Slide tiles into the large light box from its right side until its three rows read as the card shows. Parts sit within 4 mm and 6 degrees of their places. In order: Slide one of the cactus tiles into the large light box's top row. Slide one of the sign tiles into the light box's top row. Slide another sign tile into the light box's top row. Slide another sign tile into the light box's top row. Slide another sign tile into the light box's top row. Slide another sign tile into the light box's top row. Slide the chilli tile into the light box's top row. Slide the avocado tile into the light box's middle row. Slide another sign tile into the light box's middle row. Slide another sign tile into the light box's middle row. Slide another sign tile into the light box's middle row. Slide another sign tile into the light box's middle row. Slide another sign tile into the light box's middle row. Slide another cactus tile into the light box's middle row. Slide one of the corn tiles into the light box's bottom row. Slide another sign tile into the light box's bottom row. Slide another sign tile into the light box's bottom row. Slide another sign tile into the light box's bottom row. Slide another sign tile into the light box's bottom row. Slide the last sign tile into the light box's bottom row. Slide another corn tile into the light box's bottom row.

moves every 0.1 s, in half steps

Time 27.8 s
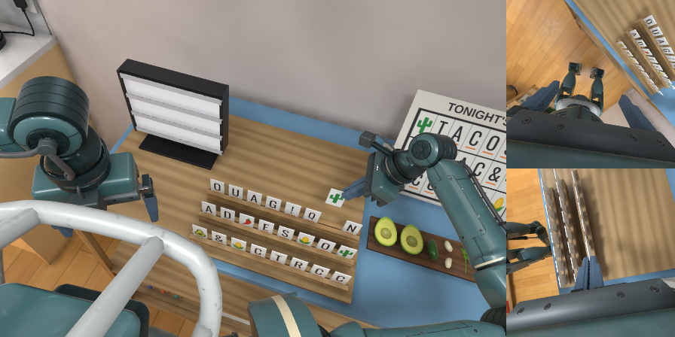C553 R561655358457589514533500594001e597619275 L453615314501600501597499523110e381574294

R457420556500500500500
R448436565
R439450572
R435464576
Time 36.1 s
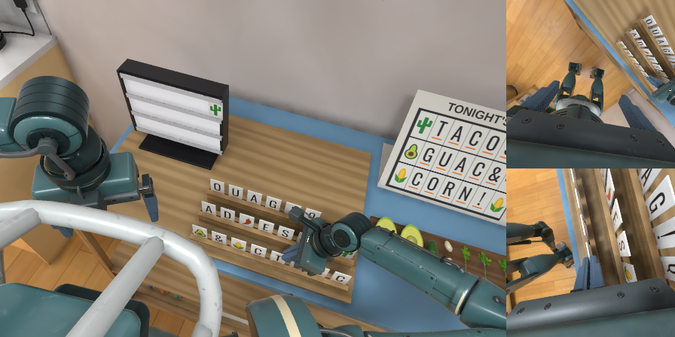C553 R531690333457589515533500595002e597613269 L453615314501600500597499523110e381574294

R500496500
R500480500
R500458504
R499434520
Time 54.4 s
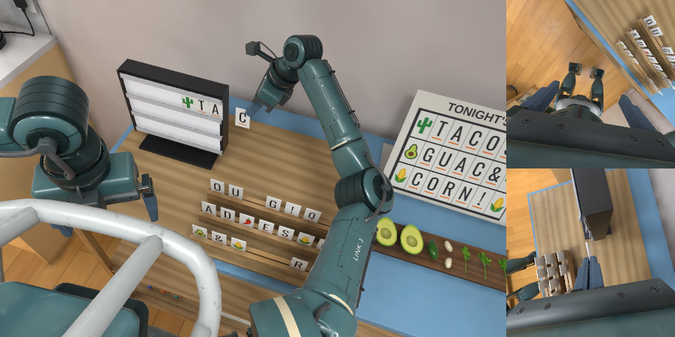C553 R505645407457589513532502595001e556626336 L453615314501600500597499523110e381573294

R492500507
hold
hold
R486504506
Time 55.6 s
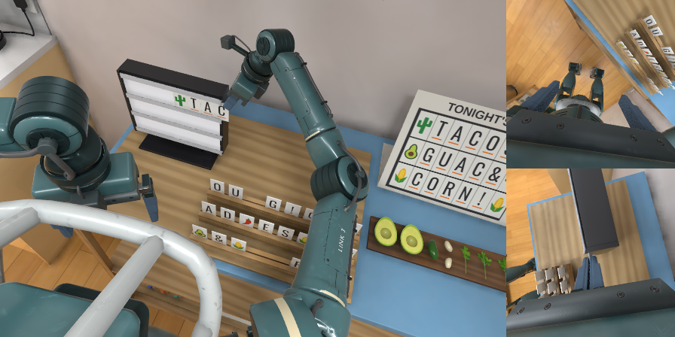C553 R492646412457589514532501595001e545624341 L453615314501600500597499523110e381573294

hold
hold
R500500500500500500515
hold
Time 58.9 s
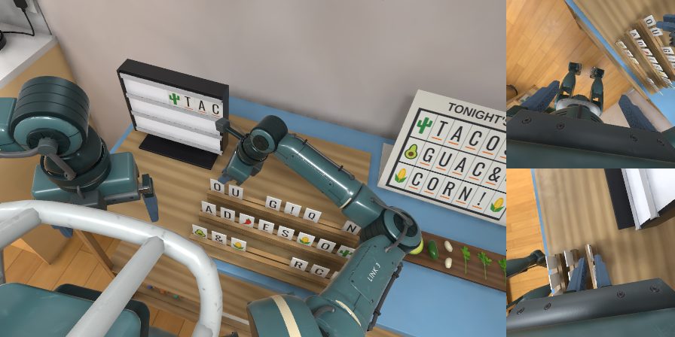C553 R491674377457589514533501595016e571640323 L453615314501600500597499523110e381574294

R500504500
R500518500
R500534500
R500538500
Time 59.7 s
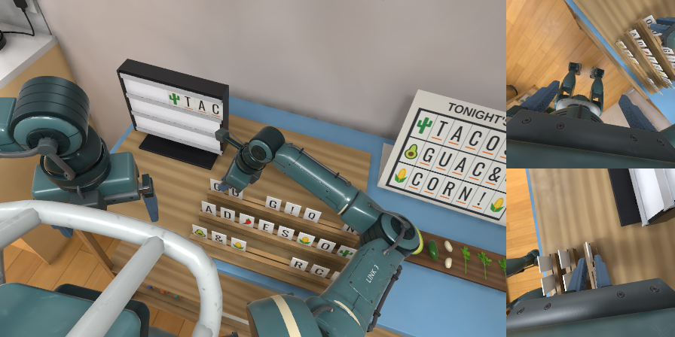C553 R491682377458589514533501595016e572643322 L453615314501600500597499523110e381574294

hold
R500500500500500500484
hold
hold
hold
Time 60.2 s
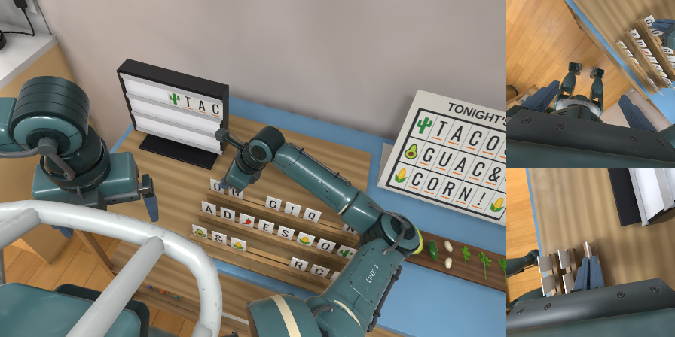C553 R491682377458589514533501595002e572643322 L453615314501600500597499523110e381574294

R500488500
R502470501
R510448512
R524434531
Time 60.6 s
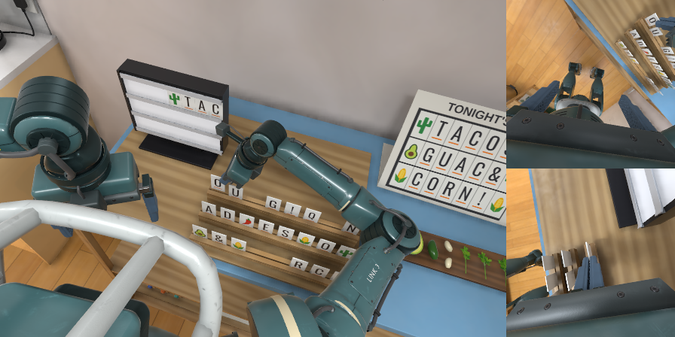C553 R492675378457589514533501595001e571641323 L453615314501600500597499523110e381574294

R537428546
R543430556
R543434561
R541434564
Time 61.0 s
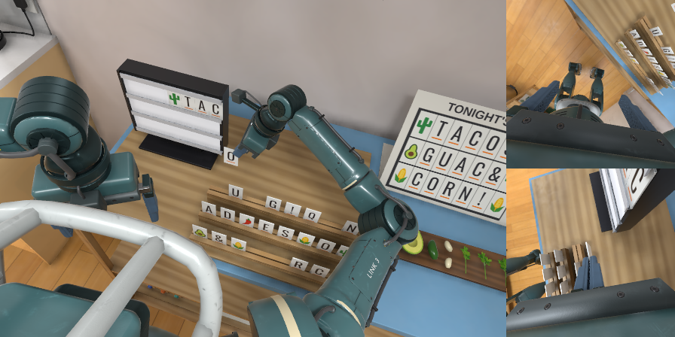C553 R501660389457589514532501595001e569636327 L453615314501600501597499523110e381574294

R536434569
R525438572
R511450565
R490468549
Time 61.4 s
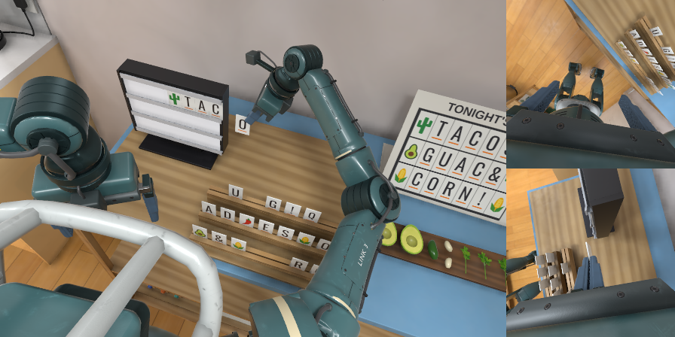C553 R506648404457589513532502595001e559628334 L453615314500600501597499523110e381574294

R484484530
R489494512
hold
hold
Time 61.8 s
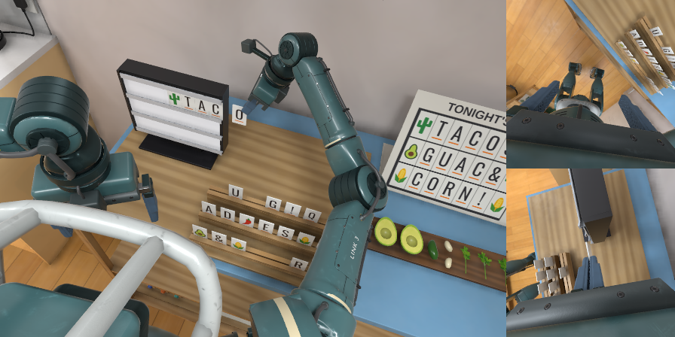C553 R504645408457589513532501595001e554626337 L453615314501600501597499523110e381574294

hold
R484504505e494494503
R470508509
R468506510
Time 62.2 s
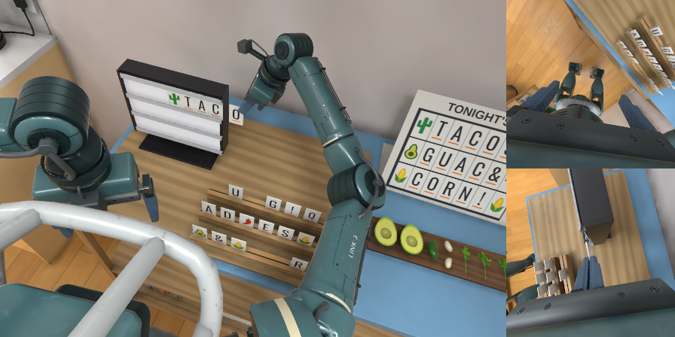C553 R501646409457589514533501595001e553625338 L453615314501600500597499523110e381574294

R470502509
R473498508
R473498508
R472500510
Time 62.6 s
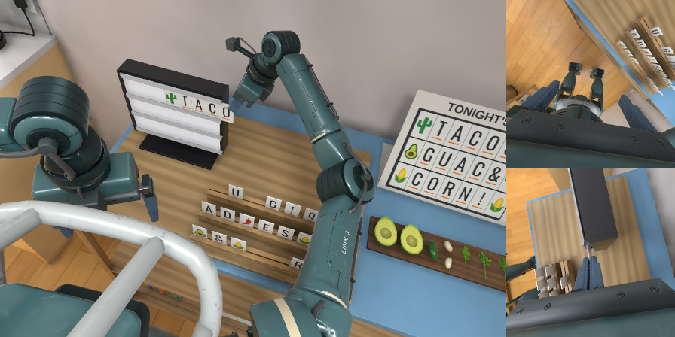C553 R495646411457589514533501595001e548625340 L453615314501600500597499523110e381574294

R475500509
R484500505
hold
hold
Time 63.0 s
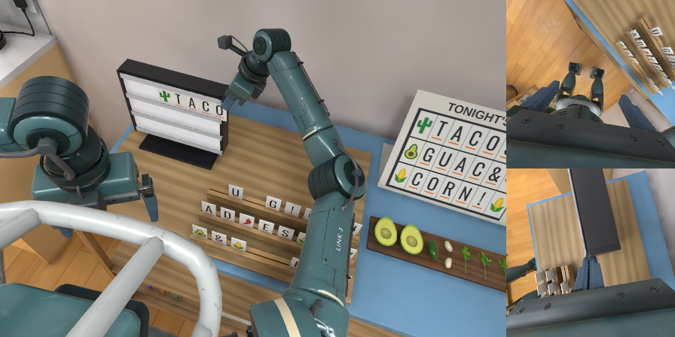C553 R491647412457589514532501595001e545624341 L453615314501600500597499523110e381574294

hold
R500500500500500500515
hold
hold
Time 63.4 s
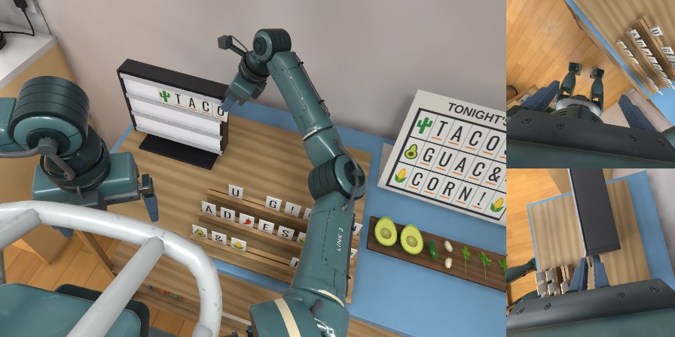C553 R491647412457589514533501595016e545624341 L453615314501600500597499523110e381574294

hold
R504502497
R522510493
R537520486
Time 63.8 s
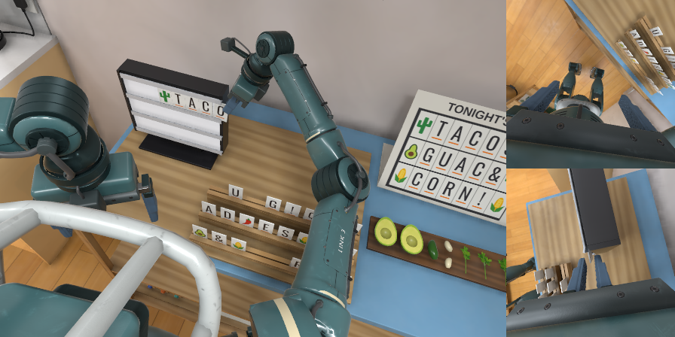C553 R494648411458590514533501595016e546625340 L453615314501600500597499523110e381574294

R529526479
R508524477
R488516489
R476510503
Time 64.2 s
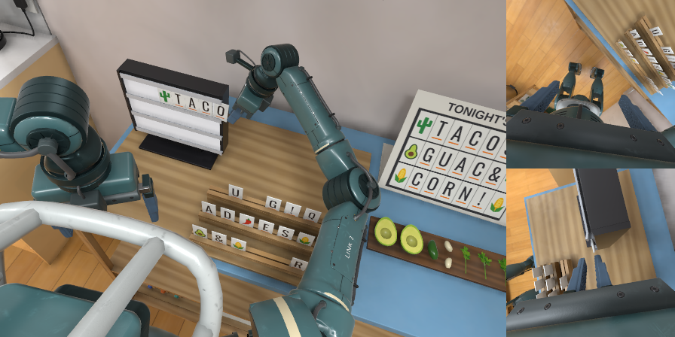C553 R495652408457589514533501595016e552629338 L453615314501600500597499523110e381574294

R473506508
R476502508
R486498506
hold
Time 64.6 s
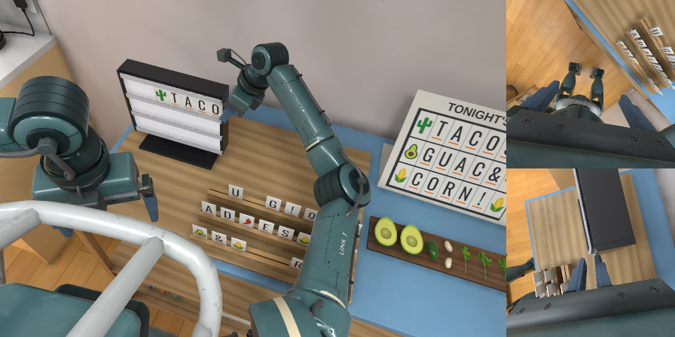C553 R491652409457589514532501595016e548629340 L453615314501600500597499523110e381574294

hold
hold
R524500488
R548502473
R565508453
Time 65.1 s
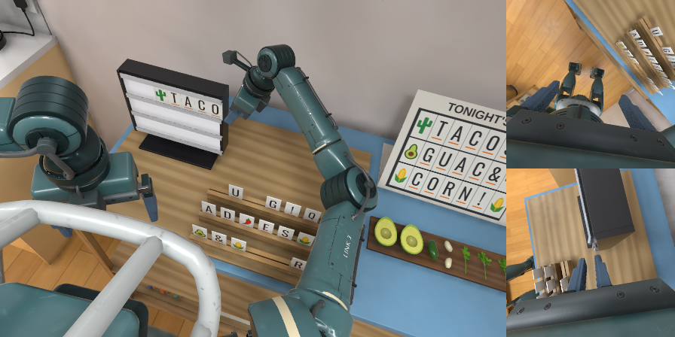C553 R496653406458589514533501595016e553630337 L453615314501600500597499523110e381574294

R573516434e589518447
R572522423e597514431
R567526416
R562530413
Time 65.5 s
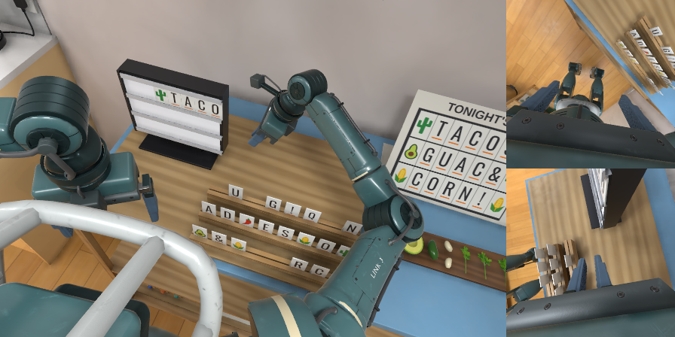C553 R511657391457589515533500594016e573633324 L453615314501600500597499523110e381574294

R558532411
R555534409
R551536407
R548538408
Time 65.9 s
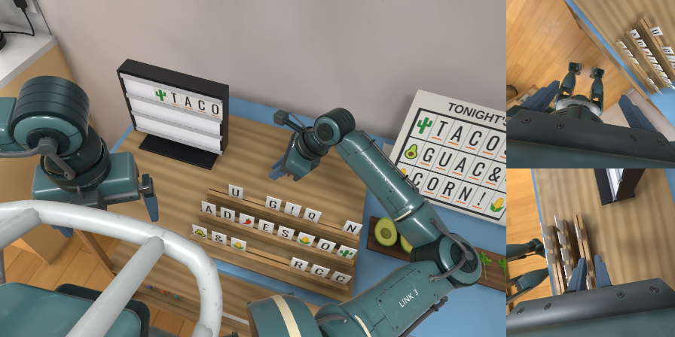C553 R523664372458589515533500594016e589631303 L453615314501600500597499523110e381574294

R546540409
R543544410
R541546413499500502500
R530544434
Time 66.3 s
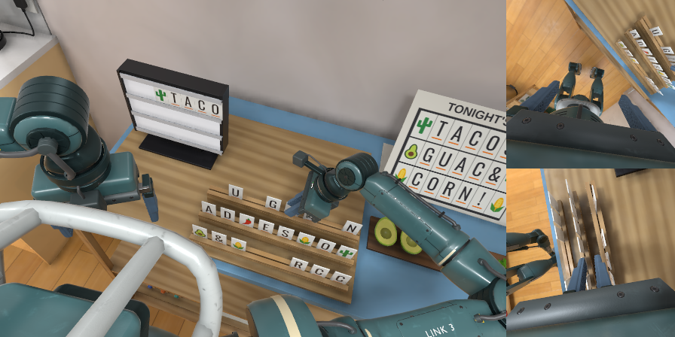C553 R533673352457589515533500594016e596617281 L453615314501600500597499523110e381574294

R520538458
R508522480
hold
hold
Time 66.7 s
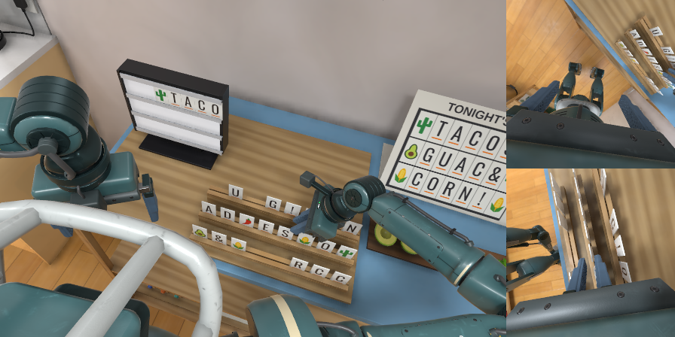C553 R535678347457589515533500594016e597612275 L453615314501600500597499523110e381574294

hold
R501518503
R500534504
R499536502
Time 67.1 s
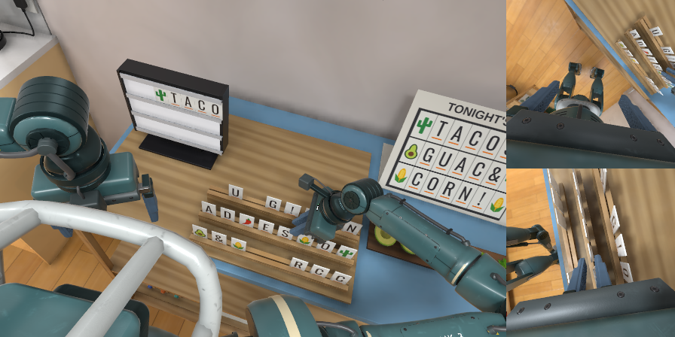C553 R535681347457589515533500595016e597613276 L453615314501600500597499523110e381574294

R500528500
R500516500
hold
hold
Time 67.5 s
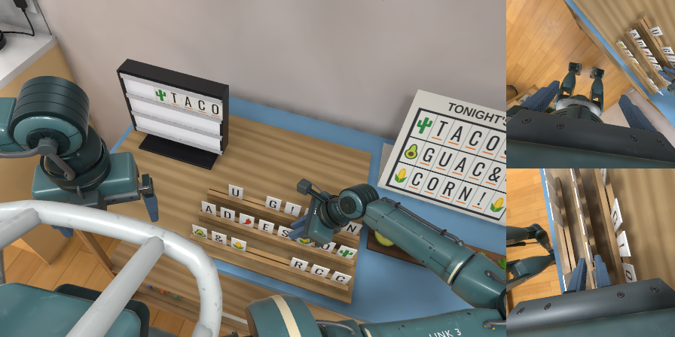C553 R535685347457589515533500595016e597614277 L453615314501600500597499523110e381574294

hold
R500500500500500500484
hold
hold
hold
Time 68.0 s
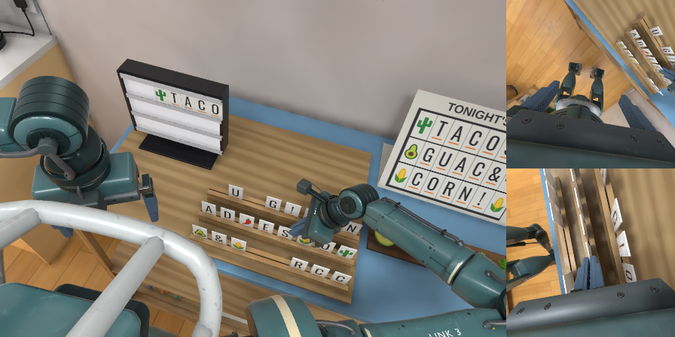C553 R535685347457589515533500595002e597614277 L453615314501600500597499523110e381574294

hold
hold
R500488500
R500468500
R499446511e503508495
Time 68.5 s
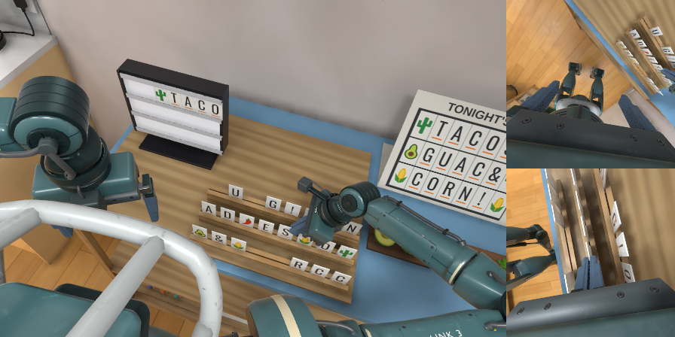C553 R535682347457589515533500595001e597613277 L453615314501600500597499523110e381574294

R494428529
R488420548
R483428561500498500500
R479434575
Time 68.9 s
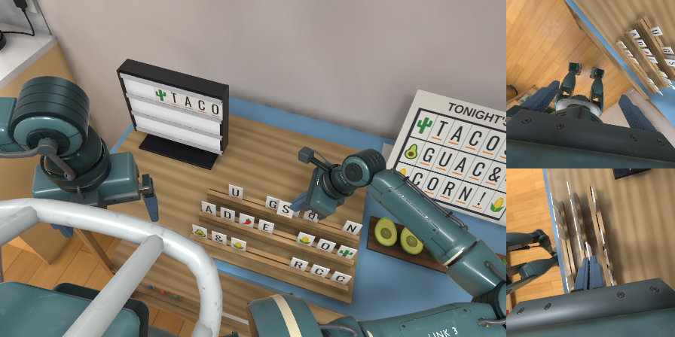C553 R533666356457589515532500595001e596619284 L453615314501600501597499523110e381573294

R475440582501500498500
R471446584
R469452585
R465456588
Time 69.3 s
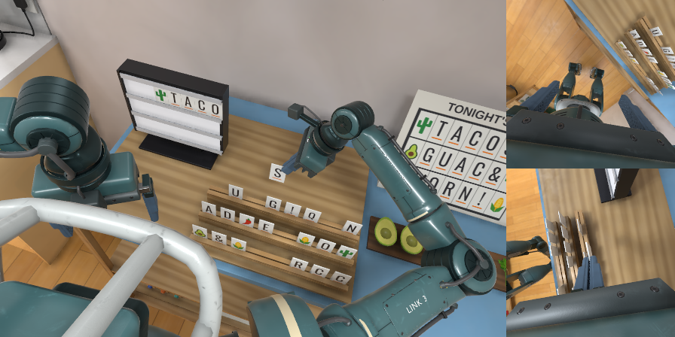C553 R527654374457589514532500595001e588629305 L453615314501600501597499523110e381573294

R462460589
R460464589500502500500
R455470589
R448476586
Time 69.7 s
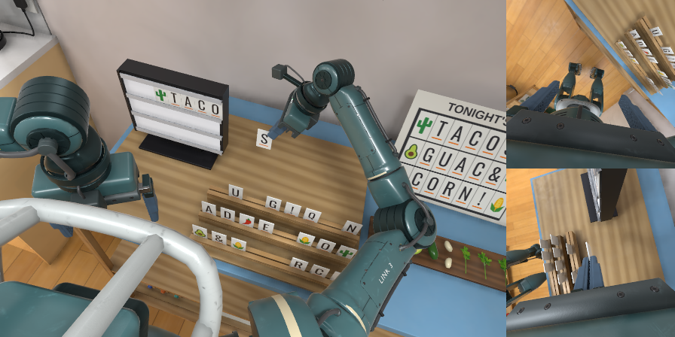C553 R518647393457589513532502595001e572630325 L453615314500600501597499523110e381573294

R440484579
R440492566
R449500545
R466504525
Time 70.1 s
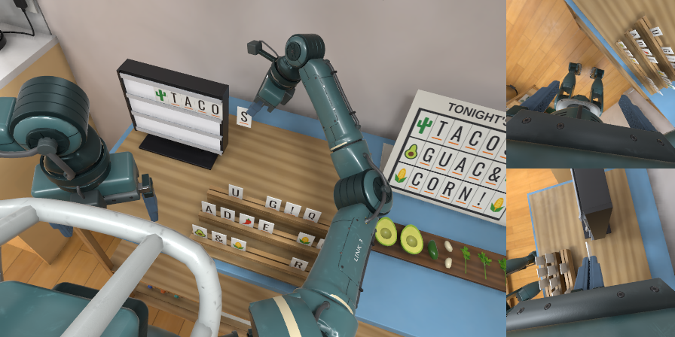C553 R506645406457589513532502595001e556627336 L453615314501600501597499523110e381573294

R485504510502500501500
hold
hold
hold
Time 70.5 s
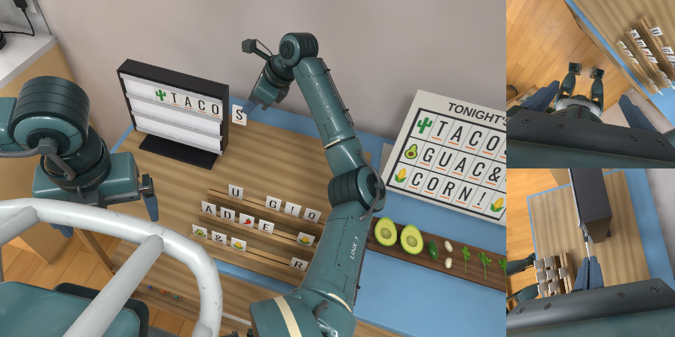C553 R504645408457589513532501595001e554627337 L453615314501600500597499523110e381573294

R486504504
R472508510503500499500
R467506512
R470502509
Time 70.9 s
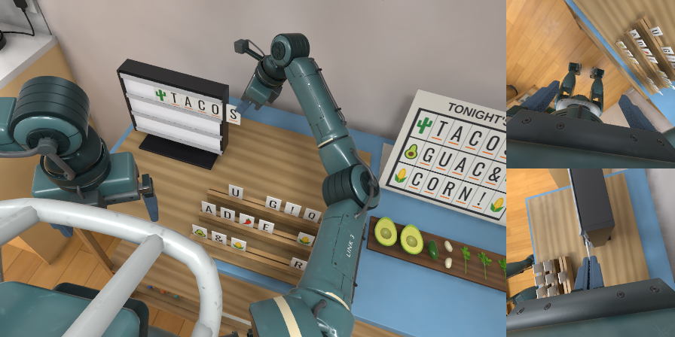C553 R499647409457589514532500595001e551627338 L453615314501600500597499523110e381573294

R473498508
R473498508
R472500510
R475500509
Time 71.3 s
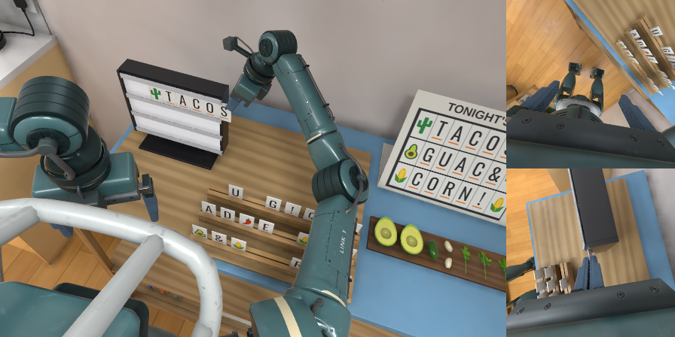C553 R493646411457589514532500595001e546626340 L453615314501600500597499523110e381573294

hold
R495500502
R500500500
hold
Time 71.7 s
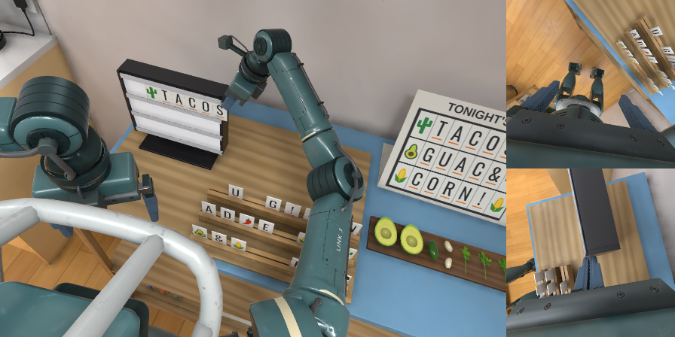C553 R491646412457589514532500595001e544626341 L453615314501600500597499523110e381573294

R500500500500500500515
hold
hold
hold
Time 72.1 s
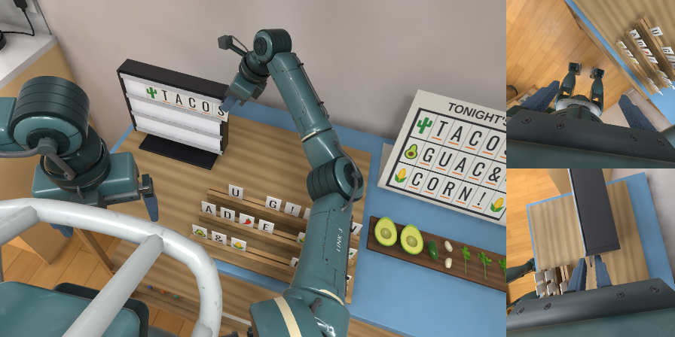C553 R491646412457589514532500595016e544626341 L453615314501600500597499523110e381573294

R503502499
R520512492497500501500
R535522485
R530526477
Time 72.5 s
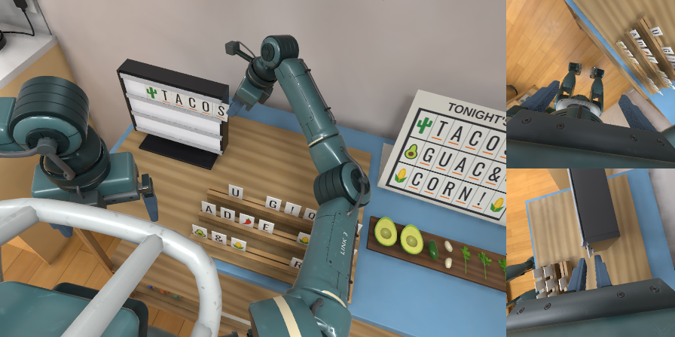C553 R496649410457589514532501595016e548628340 L453615314501600500597499523110e381573294

R508522477
R488516489
R476510503
R473506508
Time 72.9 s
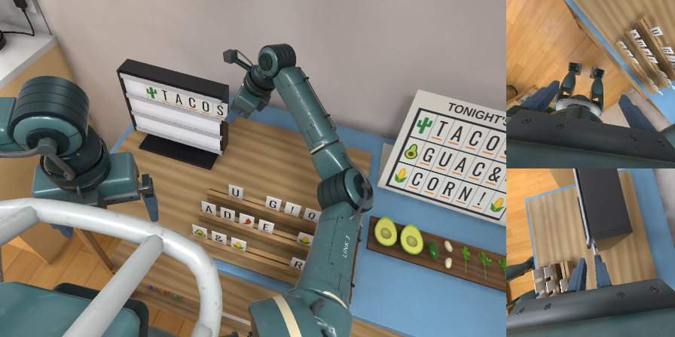C553 R493652408457589513532501595016e550631339 L453615314501600500597499523110e381573294

R476502508
R486500504
R495498502
hold
R500500500
